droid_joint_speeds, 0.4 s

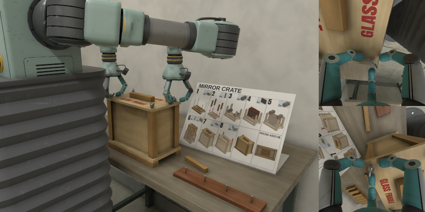R joints 82 32 -86 104 -133 112 84, 484 -135 1026, 0 0 -100, -65 76 0, 37, tips 0 -27 132, 23 13 132, -23 13 132. L joints 104 30 -115 130 -116 82 -68, 363 115 1027, 0 0 -100, -79 -61 0, 37, tips 0 26 133, 23 -13 133, -23 -14 132. Torso joints 477. Base. Camera -227 -738 1261, 70 67 -26, 69 -72 -1

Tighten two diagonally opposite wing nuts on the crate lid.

[0.23, 0.00, -0.33, 0.01, 0.30, -0.35, -1.96, 0.74, 0.000, 0.000, 0.000, 0.000, 0.000, 0.000, 0.000, 0.000, 0.000, -0.25, 0.09, 0.31, 0.04, -0.22, 0.35, 2.05, 0.74, 0.000, 0.000, 0.000, 0.000, 0.000, 0.000, 0.000, 0.000, 0.000, 0.000, 0.000, 0.000, 0.000]
